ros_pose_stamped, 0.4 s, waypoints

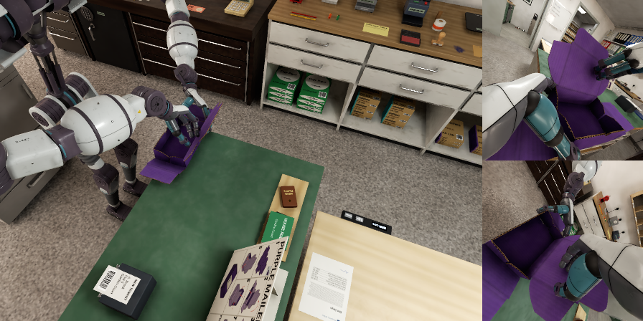R 593 -59 993, 47 -13 -87, -10 97 -20, 38, tips 22 29 153, 30 87 155, 6 87 154. L 501 92 875, -2 -89 -45, -100 2 2, 119, tips 23 17 148, 30 -139 146, 7 -137 152. Base. Camera 1019 -703 1879, -19 56 -81, 93 36 3
right_pose: {position: {x: 0.5927, y: -0.0593, z: 0.9932}, orientation: {x: -0.074, y: 0.964, z: -0.086, w: 0.239}}
right_gripper: {position: 0.0376}
right_thumb: {thumb_x: 0.0216, thumb_y: 0.0286, thumb_z: 0.1530}
right_index: {index_x: 0.0300, index_y: 0.0866, index_z: 0.1545}
right_middle: {middle_x: 0.0060, middle_y: 0.0867, middle_z: 0.1543}
left_pose: {position: {x: 0.5013, y: 0.0924, z: 0.8749}, orientation: {x: 0.601, y: -0.603, z: 0.362, w: 0.381}}
left_gripper: {position: 0.1190}
left_thumb: {thumb_x: 0.0234, thumb_y: 0.0174, thumb_z: 0.1484}
left_index: {index_x: 0.0300, index_y: -0.1385, index_z: 0.1456}
left_middle: {middle_x: 0.0068, middle_y: -0.1366, middle_z: 0.1515}
base: {forward: 0.0000, left: 0.0000, turn_left: 0.000}

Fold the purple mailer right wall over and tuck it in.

right_pose: {position: {x: 0.5537, y: -0.0607, z: 0.9925}, orientation: {x: -0.071, y: 0.964, z: -0.087, w: 0.239}}
right_gripper: {position: 0.0383}
right_index: {index_x: 0.0296, index_y: 0.0872, index_z: 0.1551}
right_middle: {middle_x: 0.0057, middle_y: 0.0878, middle_z: 0.1548}
left_pose: {position: {x: 0.5009, y: 0.0917, z: 0.8741}, orientation: {x: 0.598, y: -0.605, z: 0.360, w: 0.384}}
left_thumb: {thumb_x: 0.0155, thumb_y: 0.0054, thumb_z: 0.1504}
left_index: {index_x: 0.0310, index_y: -0.1326, index_z: 0.1486}
left_middle: {middle_x: 0.0065, middle_y: -0.1173, middle_z: 0.1545}
base: {forward: 0.0002, left: 0.0001, turn_left: 0.000}
